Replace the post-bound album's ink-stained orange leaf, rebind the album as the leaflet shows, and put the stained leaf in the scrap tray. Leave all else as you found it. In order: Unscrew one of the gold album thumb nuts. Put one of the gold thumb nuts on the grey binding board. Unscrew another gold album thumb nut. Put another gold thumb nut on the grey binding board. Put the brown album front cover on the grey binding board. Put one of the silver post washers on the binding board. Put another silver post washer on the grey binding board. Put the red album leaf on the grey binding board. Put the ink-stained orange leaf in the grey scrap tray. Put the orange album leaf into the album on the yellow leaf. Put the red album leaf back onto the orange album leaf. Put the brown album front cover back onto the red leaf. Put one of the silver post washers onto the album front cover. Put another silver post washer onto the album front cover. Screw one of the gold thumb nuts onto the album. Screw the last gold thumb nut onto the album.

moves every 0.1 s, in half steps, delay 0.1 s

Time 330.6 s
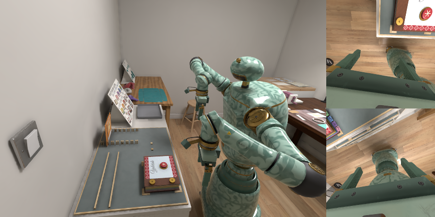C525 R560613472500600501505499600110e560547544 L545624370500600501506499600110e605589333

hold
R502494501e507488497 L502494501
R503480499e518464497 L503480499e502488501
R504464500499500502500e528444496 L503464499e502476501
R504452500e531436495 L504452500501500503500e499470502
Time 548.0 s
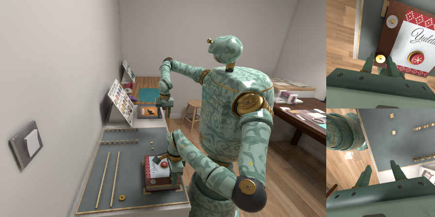C525 R507627486500600500401500486054e513553555 L519653385500600500471500596034e564598328

L502498500500482500500
L500498502500570502500e506510503
L500498502502610502500
L500498502502612500500
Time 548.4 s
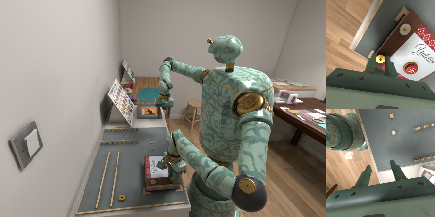C525 R507627486500600500401500486054e513553556 L519653385500600500456500590024e564598328

L502498500500586500500
L502498500500556500500
L502498500500542500500
L502498500500540500500
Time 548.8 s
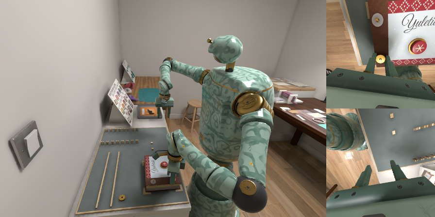C525 R507627486500600500401500486054e513553556 L519653385500600501520499598024e565599328

L502498500500540500500
L500498500500544500500
L500498500500572500500e502510504
L500498500500600500500
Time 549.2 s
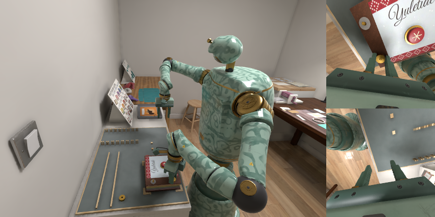C525 R507627486500600500401500486054e513553555 L519653385500600501550499587024e565600328

L500498498500614500500
L500498498500612500500
L500498498498584500500
L500498498498554500500
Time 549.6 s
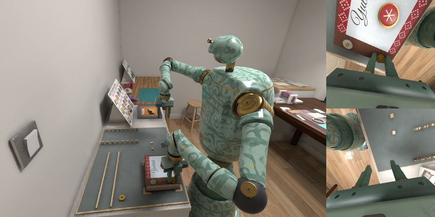C525 R508627486500600500401500486054e513553555 L519653386500600501597500524024e566602329

L500498498500542500500e502508504
L498498498500540500500
L498498498498540500500
L498500498498544500500
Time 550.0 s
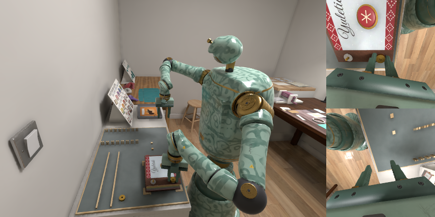C525 R508627486500600500401500486054e513553556 L519653386500600501599500487024e566603329

L498500498500572500500
L498498498500596500500
L498498498500580500500
L498498498500554502500
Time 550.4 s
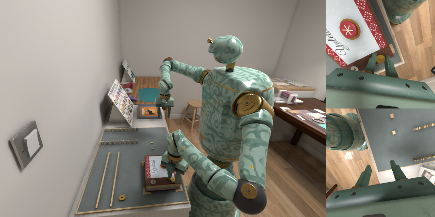C525 R508627486500600500401500486054e513553555 L519653385500600501579500439024e566604329

L496500498498542502500e503510506
L496498500498540502500
L496498500500540502500
L496498500500544500500
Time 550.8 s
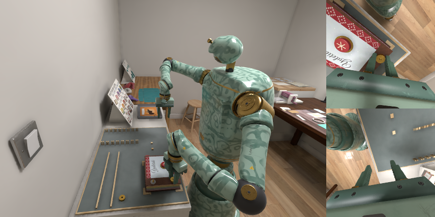C525 R508627486500600500401500486054e513553555 L519653385500600501552500415024e567605330

L496498500500572500500
L496500500500602502500
L496500500500614502500e507516507
L496500500500616502500
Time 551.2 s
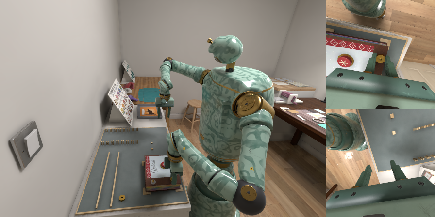C525 R508627486500600500401500486054e513553555 L520653385501600500500500400024e567606331

L496500502502618502500
L496500502502618500500e505516509
L496500502502618500500
L496500502502610500500
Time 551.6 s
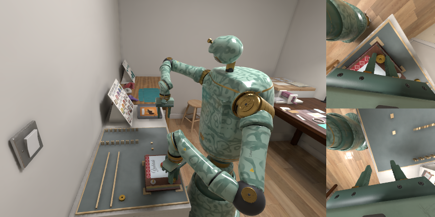C525 R508627486500600500401500486054e513553555 L519653385500600500422500437024e568609332

L498500502500568500500
L500500500500500500500
hold
hold
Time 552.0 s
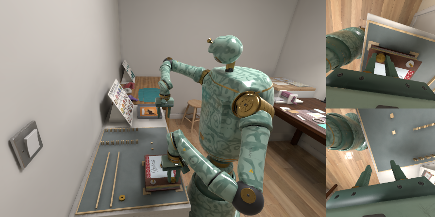C525 R508627486500600500401500486054e513553556 L519653385500600501402500478025e569610333

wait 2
L500500498500500500500
L500500498500508500500
L500500498500518500500
L500500500500524500500
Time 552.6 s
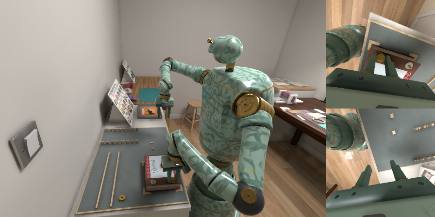C525 R508627486500600500401500486054e513553556 L519653385500600501403500477025e569610333

L500500500500524500500
L500500498500516500500
hold
hold
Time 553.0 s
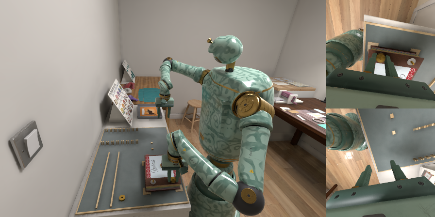C525 R508627486500600500401500486054e513553555 L519653385500600501400500493024e569610333

L500500500500454500514
L500500500498410500510e496494496
L500500500500396500500
L500498502500394500500
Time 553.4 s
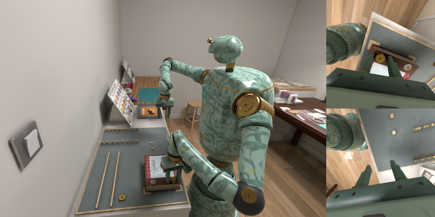C525 R507627486500600500401500486054e513553555 L519654385500600501408500461034e569609332

L502498500500394500500
L502498500500394500500e498492496
L500500500500394500500
L500500500500394500500
